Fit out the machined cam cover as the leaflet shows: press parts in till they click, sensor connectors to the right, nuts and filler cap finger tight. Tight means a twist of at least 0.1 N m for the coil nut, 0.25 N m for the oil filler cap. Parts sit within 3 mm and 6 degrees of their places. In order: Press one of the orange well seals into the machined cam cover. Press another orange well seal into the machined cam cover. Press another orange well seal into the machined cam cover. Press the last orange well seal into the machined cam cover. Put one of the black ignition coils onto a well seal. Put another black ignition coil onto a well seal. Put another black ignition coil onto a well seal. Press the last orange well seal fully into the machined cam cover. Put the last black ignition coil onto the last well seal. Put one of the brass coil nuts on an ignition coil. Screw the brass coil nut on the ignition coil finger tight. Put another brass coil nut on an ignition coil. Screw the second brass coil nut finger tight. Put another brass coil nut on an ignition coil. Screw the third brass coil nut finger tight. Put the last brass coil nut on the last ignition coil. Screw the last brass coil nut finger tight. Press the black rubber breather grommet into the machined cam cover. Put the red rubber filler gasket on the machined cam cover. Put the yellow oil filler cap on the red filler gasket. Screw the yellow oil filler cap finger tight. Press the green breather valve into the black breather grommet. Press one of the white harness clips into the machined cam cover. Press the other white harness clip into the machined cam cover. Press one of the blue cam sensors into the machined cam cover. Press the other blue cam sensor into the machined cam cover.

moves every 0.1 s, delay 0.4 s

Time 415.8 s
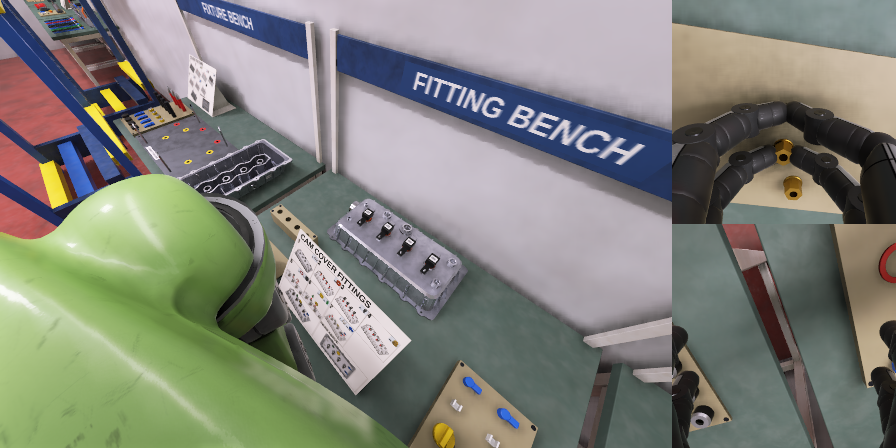C553 R608662174500600500456500590126t518426647i518574647m482574647r482426647e541616208 L421704353500600500423500564000t518506644i518495643m482488646r482512646e455631285 E538553

L500488499r500497499
Lm500503499r500496499
hold
Lm500504499
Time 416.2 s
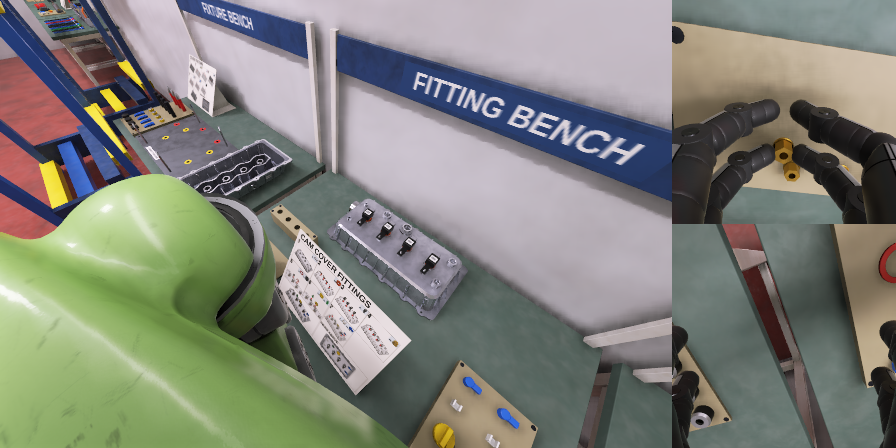C553 R608662174500600500456500590126t518426647i518574647m482574647r482426647e541616208 L421698353500600500423500564006t518511647i518489647m482487647r482513648e456630285 E538553

L501499501m500504498r500496498
L509496505m500505498
L518493511
L528489518500501500500r500495498
